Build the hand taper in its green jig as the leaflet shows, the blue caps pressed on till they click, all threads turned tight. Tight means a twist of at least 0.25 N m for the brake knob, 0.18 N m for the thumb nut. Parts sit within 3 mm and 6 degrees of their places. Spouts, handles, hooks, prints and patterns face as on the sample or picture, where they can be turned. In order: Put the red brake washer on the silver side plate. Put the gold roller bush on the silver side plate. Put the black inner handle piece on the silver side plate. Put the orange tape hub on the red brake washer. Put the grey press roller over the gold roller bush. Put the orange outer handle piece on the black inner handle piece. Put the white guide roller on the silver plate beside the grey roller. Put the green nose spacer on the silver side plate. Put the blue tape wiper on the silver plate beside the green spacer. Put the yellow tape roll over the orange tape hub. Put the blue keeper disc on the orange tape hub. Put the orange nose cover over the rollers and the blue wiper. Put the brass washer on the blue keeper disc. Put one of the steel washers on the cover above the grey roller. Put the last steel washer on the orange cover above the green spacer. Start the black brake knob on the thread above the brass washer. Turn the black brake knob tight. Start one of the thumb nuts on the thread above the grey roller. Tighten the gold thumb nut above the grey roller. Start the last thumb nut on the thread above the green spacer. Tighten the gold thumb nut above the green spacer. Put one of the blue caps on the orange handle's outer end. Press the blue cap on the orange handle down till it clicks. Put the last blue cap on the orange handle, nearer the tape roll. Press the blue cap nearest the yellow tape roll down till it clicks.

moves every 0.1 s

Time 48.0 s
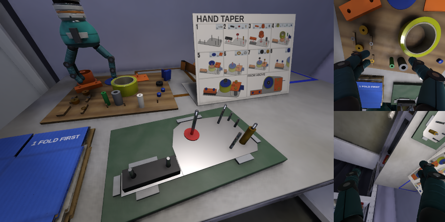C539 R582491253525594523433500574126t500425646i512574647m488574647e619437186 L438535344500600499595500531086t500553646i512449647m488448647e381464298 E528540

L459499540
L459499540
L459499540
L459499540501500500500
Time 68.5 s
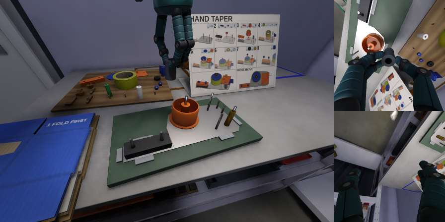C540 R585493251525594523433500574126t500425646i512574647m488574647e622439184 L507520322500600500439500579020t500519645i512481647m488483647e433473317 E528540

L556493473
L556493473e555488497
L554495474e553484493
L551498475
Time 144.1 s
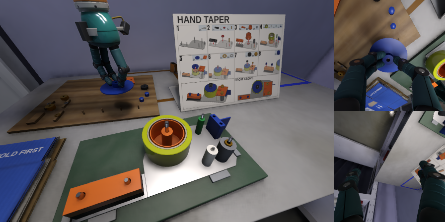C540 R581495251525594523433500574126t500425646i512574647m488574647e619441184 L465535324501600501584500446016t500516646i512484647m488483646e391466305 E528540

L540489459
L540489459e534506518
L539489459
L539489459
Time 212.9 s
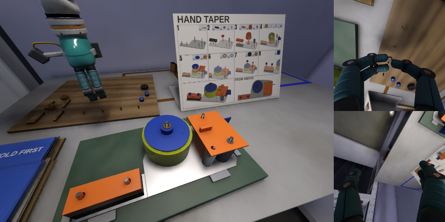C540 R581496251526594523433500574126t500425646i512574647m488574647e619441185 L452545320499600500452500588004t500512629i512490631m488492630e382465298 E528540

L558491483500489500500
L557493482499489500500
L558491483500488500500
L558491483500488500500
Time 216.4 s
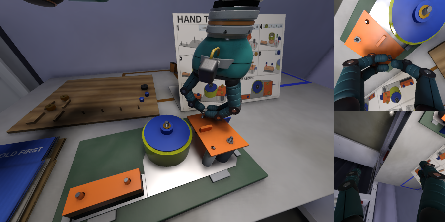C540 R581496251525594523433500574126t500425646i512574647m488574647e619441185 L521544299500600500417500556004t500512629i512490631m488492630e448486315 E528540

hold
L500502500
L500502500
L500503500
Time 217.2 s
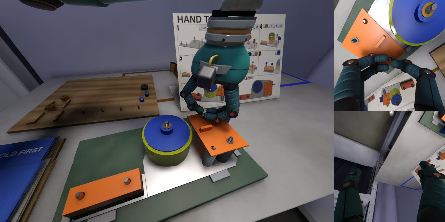C540 R581496251525594523433500574126t500425646i512574647m488574647e619441185 L521546299500600500417500556004t500512629i512490631m488492630e448487315 E528540

hold
hold
hold
Li500501500
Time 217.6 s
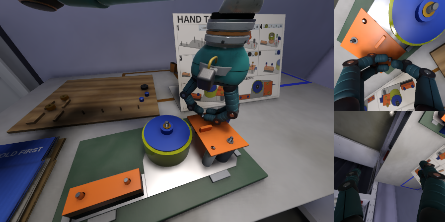C540 R581496251525594523433500574126t500425646i512574647m488574647e619441185 L521546299500600500417500556004t500512629i512490631m488492630e448487315 E528540

Lt500500499i500501500
Lt500502500i500498500m500498500
Lt500503500i500497500m500497500
Lm500495500
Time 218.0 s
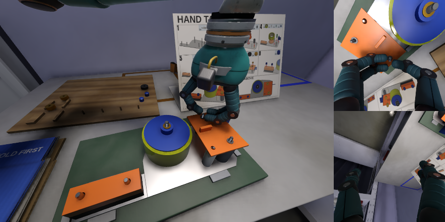C540 R581496251525594523433500574126t500425646i512574647m488574647e619441185 L521546299500600500417500556006t500513629i512488631m488491630e448487315 E528540

hold
hold
hold
L500497500
L500491500
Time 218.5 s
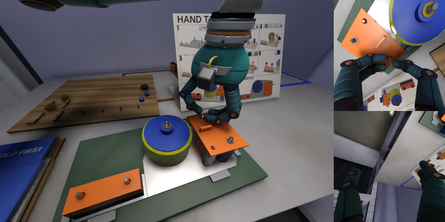C540 R581496251525594523433500574126t500425646i512574647m488574647e619441185 L521546299500600500417500556010t500515629i512487631m488487630e448487315 E528540

L500482500
L499473500
L500472500
L500478501
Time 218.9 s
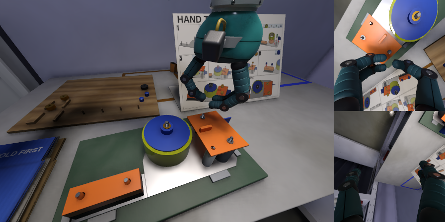C540 R581496251525594523433500574126t500425646i512574647m488574647e619441185 L521536300500600500417500556010t500515629i512487631m488487630e448482316 E528540

L500487500
hold
hold
hold
hold
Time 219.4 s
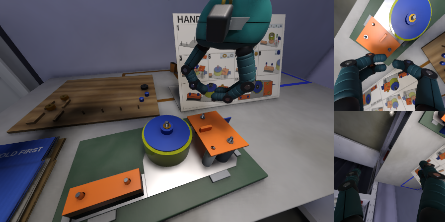C540 R581496251525594523433500574126t500425646i512574647m488574647e619441185 L521532300500600500417500556010t500515629i512487631m488487630e448480317 E528540

hold
L500501501
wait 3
Lt500502503i500498502m500497503
Lt500515513i500485511m500485512
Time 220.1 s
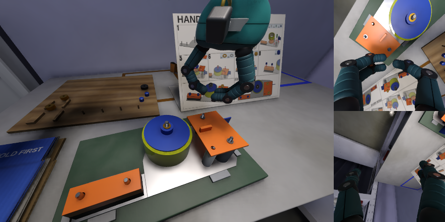C540 R581496251525594523433500574126t500425646i512574647m488574647e619441185 L521533300500600500417500556014t500516631i512485633m488485632e448480317 E528540

Lt500536519i500463518m500463518
Lt500548513i500451513m500451513
Lt500543503i500457503m500456503
Lt500526498m500474498
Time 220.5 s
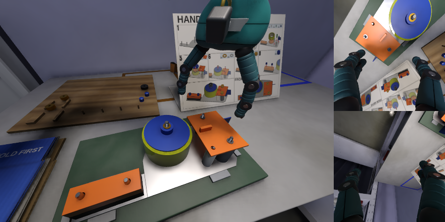C540 R581496251525594523433500574126t500425646i512574647m488574647e619441185 L521533300500600500417500556107t500562648i512438649m488438649e448480317 E528540

Lt500513497i500488497m500488497
Li500495499
Lm500498500
L500497500t500492500i500510500m500509500
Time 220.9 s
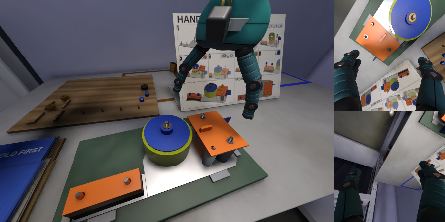C540 R581496251525594523433500574126t500425646i512574647m488574647e619441185 L521533300500600500417500556126t500574645i512427646m488426647e448480317 E528540

L500492500t500487500i500513500m500513500
L497486502t500488500i500511500
L492480506t500491500i500511500m500511500
L481485514t500494500i500512500m500512500
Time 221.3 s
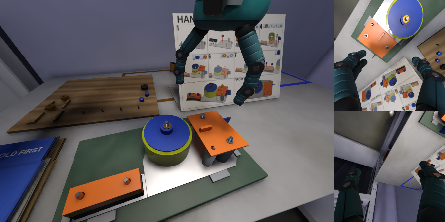C540 R581496251525594523433500574126t500425646i512574647m488574647e618441185 L518526302500600500417501556099t500559646i512443647m488443647e446477317 E528540

L468498524t500495500i500511500m500512500
L459509531t500495500i500511500m500511500
L456513534t500493500i500512500m500512500
L455515534500499500500t500492500i500512500m500512500
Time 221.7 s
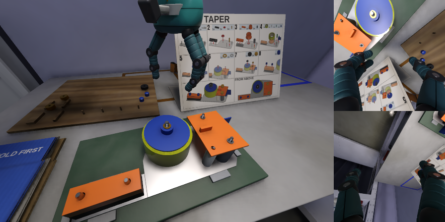C540 R581496251525594523433500574126t500425646i512574647m488574647e619441184 L503529313500600499417501556081t500554646i512456647m488455647e429477318 E528540

L456516535t500491500i500512500m500512500
L459516538t500491500i500511500m500511500
L462516542t500491500i500505500m500505500
L468516546501499500500t500491500i500504500m500505500
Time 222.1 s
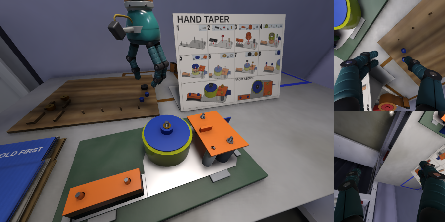C540 R581496251525594523433500574126t500425646i512574647m488574647e619441185 L483537332500600499417501555056t500541646i512468647m488468647e411477314 E528540

L475517550t500489500
L481517552t500499499i500503499
L486517552t500495499i500506499m500506499
L491518546501499500500t500498500i500501500m500501500
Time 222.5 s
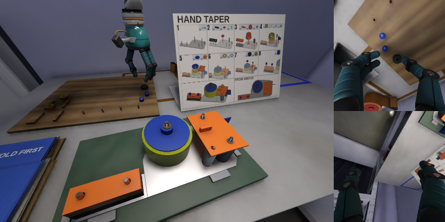C540 R581496251525594523433500574126t500425646i512574647m488574647e619441185 L474544354500600499416500554045t500535645i512472646m488473646e411479314 E528540

L495519536t500492499i500503500m500504499
L497518523t500497500i500498500m500498500
L499515510t500498500i500498500
L500511501
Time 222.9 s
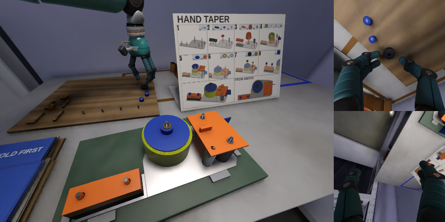C540 R581496251525594523433500574126t500425646i512574647m488574647e619441185 L473551363500600500416500554042t500531645i512471646m488472646e416482315 E528540

hold
hold
L500500500
hold
L500502500
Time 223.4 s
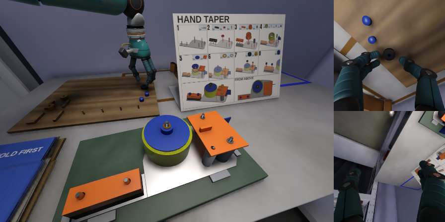C540 R581496251525594523433500574126t500425646i512574647m488574647e619441185 L473552362500600500416500554042t500530645i512471646m488471646e416483314 E528540

L499505501
L498509501
L499512501499499500500
L500512500
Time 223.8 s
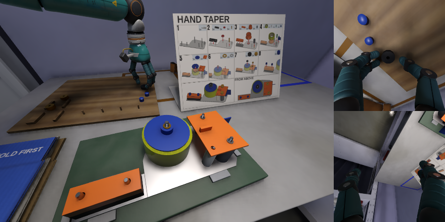C540 R581496251525594523433500574126t500425646i512574647m488574647e619441185 L472556363500600499415500553042t500530645i512471646m488471646e417485314 E528540

L501510500500500500500
L500506500
hold
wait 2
Lt500495500i500504500m500504500
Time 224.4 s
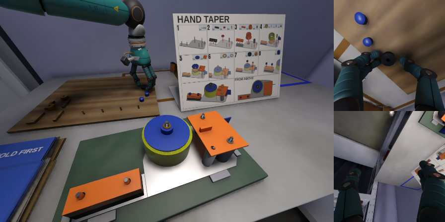C540 R581496251525594523433500574126t500425646i512574647m488574647e619441185 L473559363500600500415500553042t500530645i512471646m488471646e418486314 E528540

hold
Lt500495500i500504500m500504500
Lt500495500i500504500m500504500
Lt500495500i500504500m500504500
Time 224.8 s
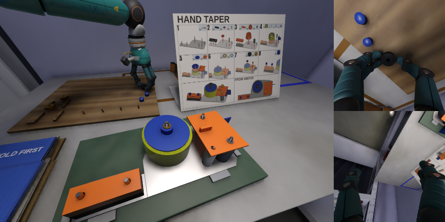C540 R581496251525594523433500574126t500425646i512574647m488574647e619441185 L472559363500600500415500553033t500525645i512475646m488475646e418486314 E528540

Lt500495500i500504500m500504500
Lt500495500i500504500m500504500
Lt500501500i500504500m500499500
Lt500499500i500499500m500501500
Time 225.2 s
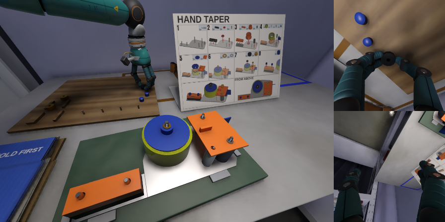C540 R581496251525594523433500574126t500425646i512574647m488574647e619441185 L472558363500600500415500553026t500522646i512479647m488477647e418486314 E528540

Lt500494498i500503499m500505499
Lt500488496i500506498m500508498
hold
L500497500i500507498m500508498
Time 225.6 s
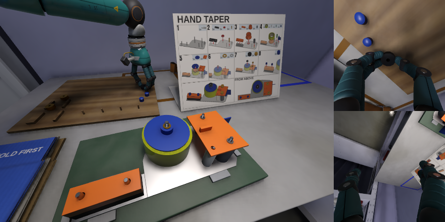C540 R581496251525594523433500574126t500425646i512574647m488574647e619441185 L472559363500600500415500553024t500520645i512479646m488477647e418486314 E528540

L500493500
L501486499m500509497
L501479495
L505475485500501500500t500490497i500507498
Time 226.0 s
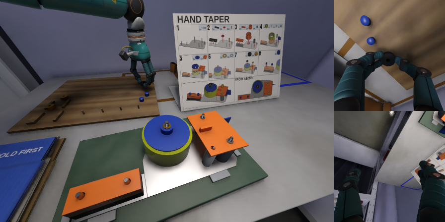C540 R581496251525594523433500574126t500425646i512574647m488574647e619441185 L473554362500600500415500553024t500520645i512479646m488478647e416483314 E528540

L510477470500503500500
L514480458500504500500
L516482451499504500500t500489496i500508498m500510497e490490499
L517483448499504500500t500488495i500509497
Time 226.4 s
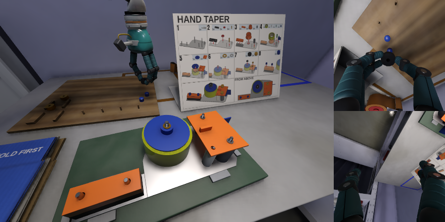C540 R581496251525594523433500574126t500425646i512574647m488574647e619441185 L479543346500600500418500557024t500520645i512480646m488478646e411479314 E528540

L517483447499504501500t500487495m500511497
L518483446499504500500
L519483446499504500500t500488496
L518483446499504500500
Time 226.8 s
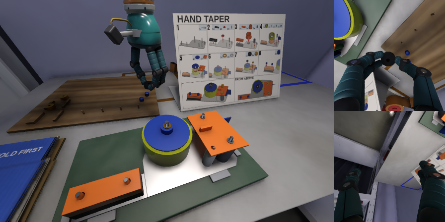C540 R581496251525594523433500574126t500425646i512574647m488574647e619441185 L487536322500600500422500562023t500519645i512480646m488478647e412477314 E528540

L518483447500505500500
L518484448500505500500
L517486449499504500500
L515492455499503501500
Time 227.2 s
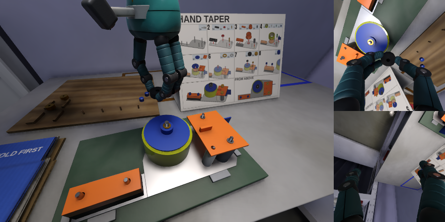C540 R581496251525594523433500574126t500425646i512574647m488574647e619441185 L495529299500600500426500567023t500520645i512480646m488478646e422477317 E528540

L512500464499503501500
L508507476499502500500
L503511490
L501510498
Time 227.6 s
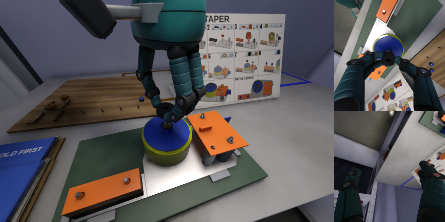C540 R581496251525594523433500574126t500425646i512574647m488574647e619441185 L498531288500600500428500569023t500520645i512480646m488478646e430480317 E528540

hold
hold
hold
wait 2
L500500501
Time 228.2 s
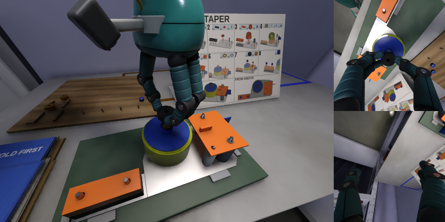C540 R581496251525594523433500574126t500425646i512574647m488574647e619441185 L499532288500600500428500569023t500520645i512480646m488478646e430481317 E528540

hold
hold
hold
L500501500500500499500
L500503500
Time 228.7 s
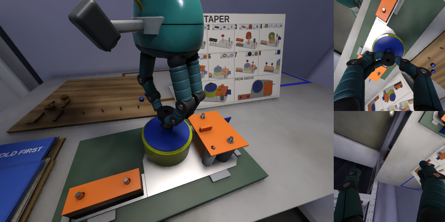C540 R581496251525594523433500574126t500425646i512574647m488574647e619441185 L499532289501600499428501569023t500520645i512480646m488478646e429481317 E528540

L500504500501500499500
L500504499501500498500
L500504499
L500504500
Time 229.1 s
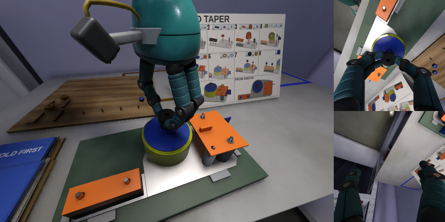C540 R581496251525594523433500574126t500425646i512574647m488574647e619441185 L499534288502600500428502569023t500520645i512480646m488478646e428482317 E528540

L500504500
L500504500
L500504500
L500504500
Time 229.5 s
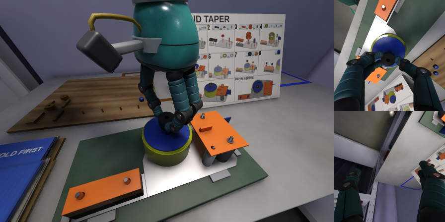C540 R581496251525594523433500574126t500425646i512574647m488574647e619441185 L499536288502600500428501569023t500520645i512480646m488478646e428483317 E528540

hold
hold
L500501500500511500500
L500501500500524500500
L501501500500537501500e501492501
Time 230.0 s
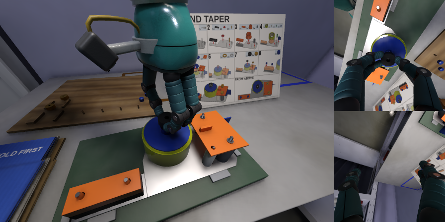C540 R581496251525594523433500574126t500425646i512574647m488574647e619441185 L499536289503600500441502580023t500520645i512480646m488478646e428483317 E528540

L501501500500547501500
L501501500500553500500
L500501500500556500500
L500501499500556500500
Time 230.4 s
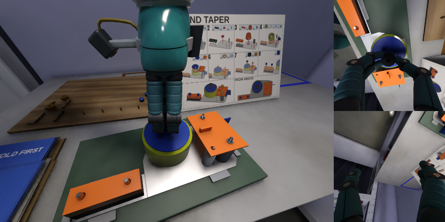C540 R581496251525594523433500574126t500425646i512574647m488574647e619441184 L499536289502600499512501599023t500520645i512480646m488478646e429479317 E528540

L500501499501556501500
L500501499501557501500e505492503
L500501499500557500500
L499501499500556500500
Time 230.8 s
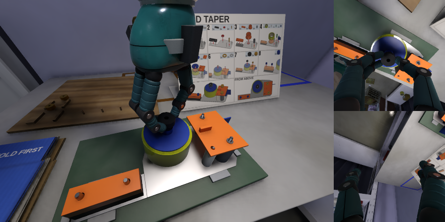C540 R581496251525594523433500574126t500425646i512574647m488574647e619441185 L499536289500600499582501558023t500520645i512480646m488478646e430477318 E528540

L499501498501556500500
L499501498501556501500
L499501499500556501500
L498501499500556501500e501492501
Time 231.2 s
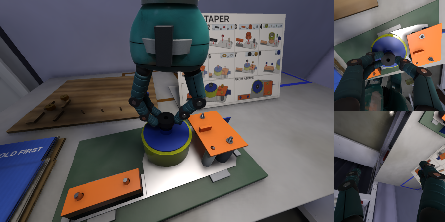C540 R581496251525594523433500574126t500425646i512574647m488574647e619441185 L500536288499600501599501489023t500520645i512480646m488478646e432475318 E528540

L498501499500556500500
L498501499500556500500
L497501500500556500500
L497501500501556500500
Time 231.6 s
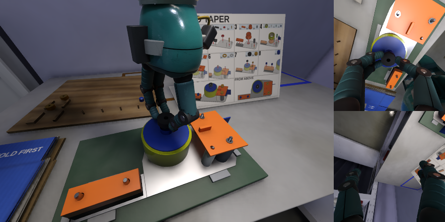C540 R581496251525594523433500574126t500425646i512574647m488574647e619441185 L499536288500600501549501413023t500520645i512480646m488479646e432472318 E528540

L498501500501556500500e499492500
L498501501501557501500
L498501501500557501500
L498501501500556500500
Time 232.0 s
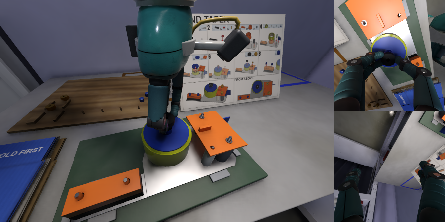C540 R581495251525594523433500574126t500425646i512574647m488574647e619441184 L499536288500600503478503403023t500520645i512480646m488479646e432469318 E528540

L498501501500556500500
L499501502501556500500
L499501502501556500500e498492500
L499500502501555500500
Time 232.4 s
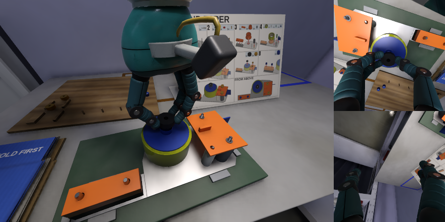C540 R581496251525594523433500574126t500425646i512574647m488574647e619441185 L499536288502600502408503460023t500520645i512480646m488478646e430467319 E528540

L500501502500553500500
L500501502500544500500
L500500501500532500500
L500500501500518500500
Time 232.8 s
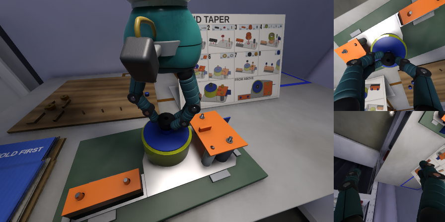C540 R581496251525594523433500574126t500425646i512574647m488574647e619441185 L499536288503600501402502519023t500520645i512480646m488478646e430466318 E528540

hold
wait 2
Lt500493498i500504499m500505499
Lt500501500i500501500m500501500
L501501500500499500500t500502500i500499500m500499500
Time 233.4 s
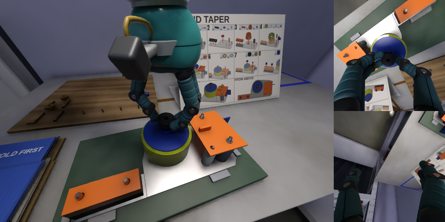C540 R581496251525594523433500574126t500425646i512574647m488574647e619441185 L498536288503600501404502529025t500521646i512480646m488478647e430466318 E528540

L500501500500497500500t500503500i500497500m500497500
L500501500500489500500t500503500i500496500m500496500
L500500500500478500500
L500500500500464500500t500502500m500499500
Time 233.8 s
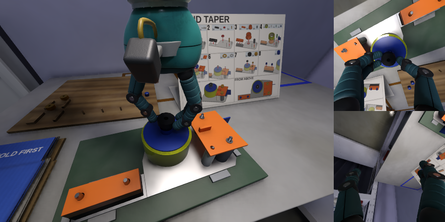C540 R581496251525594523433500574126t500425646i512574647m488574647e619441185 L499537288503600501401502512032t500524646i512476646m488474647e430466318 E528540

L500500499500453500500t500502500
L500500499500447500500i500499500e502502500
L500500500500445500500
L500500500500444500500
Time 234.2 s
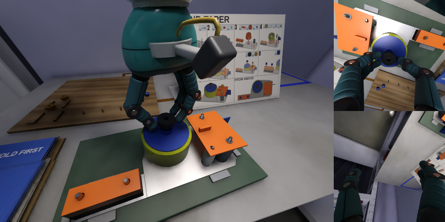C540 R581495251526594523433500574126t500425646i512574647m488574647e619441184 L499536288502600503420503441034t500526646i512475646m488474647e431467318 E528540

L500501499499444500500
L501500499500444499500
L501500500500443500500
L500500500500443500500
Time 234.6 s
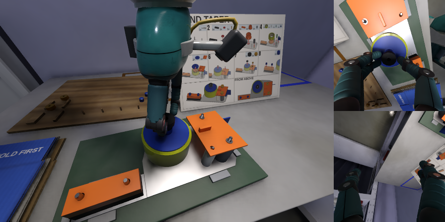C540 R581495251525594523433500574126t500425646i512574647m488574647e619441184 L499536288501600503480503402034t500526646i512475646m488474647e431470318 E528540

L500500500500444500500e501502501
L500500500500443500500
L501500500500443500500
L501499500500444499500
